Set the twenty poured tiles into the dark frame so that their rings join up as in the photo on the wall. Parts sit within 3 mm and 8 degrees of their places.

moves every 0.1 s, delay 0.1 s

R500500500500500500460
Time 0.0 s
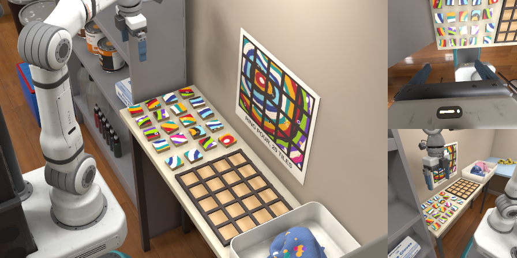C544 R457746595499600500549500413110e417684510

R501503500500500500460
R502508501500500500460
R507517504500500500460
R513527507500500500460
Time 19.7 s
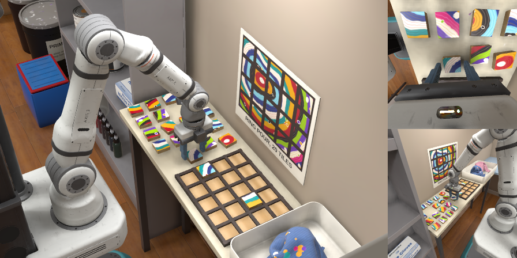C544 R501818555498600501585501553056e445689524

hold
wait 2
R500500500500500500479
hold
hold
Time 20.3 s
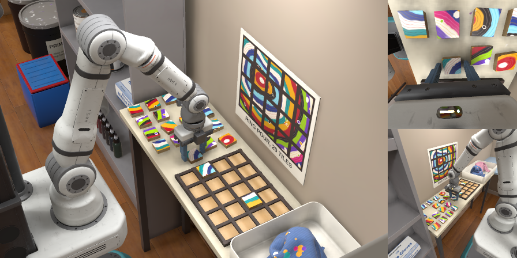C544 R501819555499600501585501553056e446690524

hold
hold
hold
R500496500
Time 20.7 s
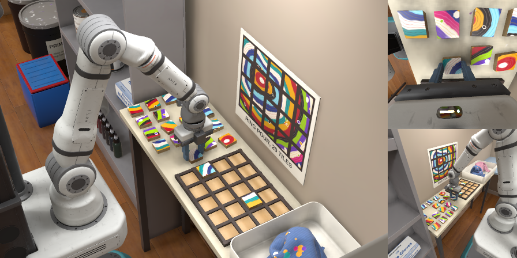C544 R501819555499600501585501553043e446690525

R500489499
R501484499500502500500
R503481499500505500500
R508481499500511500500
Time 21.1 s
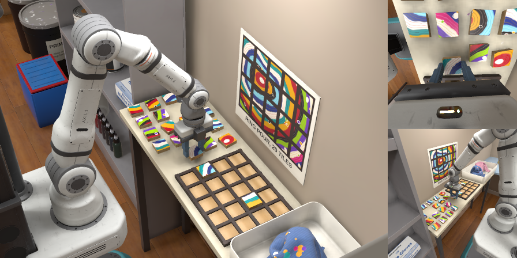C544 R501814554499600501586501551043e444689523

R514483498500520500500
R521488498500528500500
R525493497500533500500
R527497496500536500500
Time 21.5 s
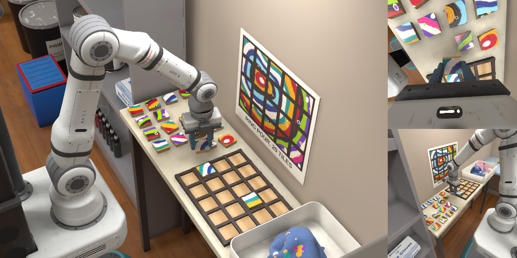C544 R509807553499600501599501513043e444689521

R527498496499538500500
R528499497499538500500
R528500497500538500500
R528501496500538500500
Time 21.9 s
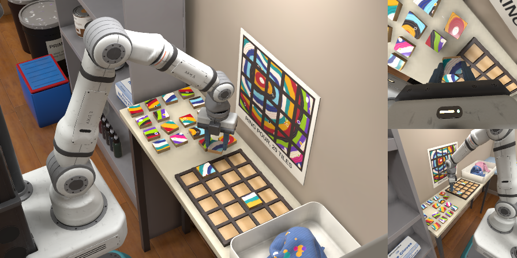C544 R520807552499600501593501464043e450691523

R527503496500538500500
R525505497500535500500
R522507497500530499500
R516507498500522499500
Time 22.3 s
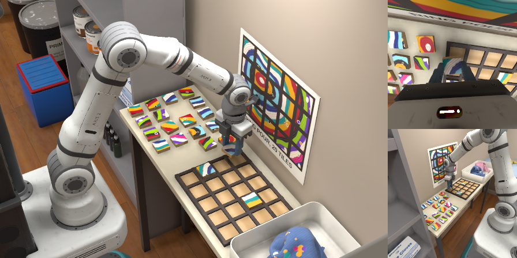C544 R532809550499600501557501418043e461695524

R509506499500513500500
R504504499500506500500
hold
hold
